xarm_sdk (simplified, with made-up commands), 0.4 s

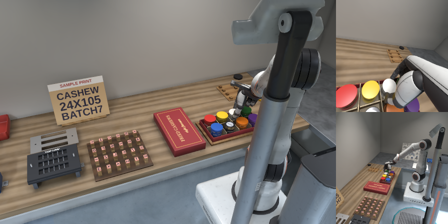R 488 -171 73, 14 21 -97, 82 -57 0, 32, tips 21 28 177, 21 101 178, 9 62 98, -14 58 87, -30 57 79. Camera -435 537 914, 74 -29 -61, -35 -93 1
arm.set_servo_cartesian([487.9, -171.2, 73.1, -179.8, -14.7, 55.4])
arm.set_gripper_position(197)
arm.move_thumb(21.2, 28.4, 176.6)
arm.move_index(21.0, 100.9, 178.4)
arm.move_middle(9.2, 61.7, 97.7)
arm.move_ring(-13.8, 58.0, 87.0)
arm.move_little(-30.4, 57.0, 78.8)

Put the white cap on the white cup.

arm.set_servo_cartesian([488.6, -170.4, 72.8, -179.8, -14.7, 55.4])
arm.set_gripper_position(204)
arm.move_thumb(21.2, 27.4, 176.6)
arm.move_index(21.1, 102.0, 178.5)
arm.move_middle(9.1, 61.7, 98.1)
arm.move_ring(-13.9, 57.7, 87.5)
arm.move_little(-30.0, 57.0, 78.8)
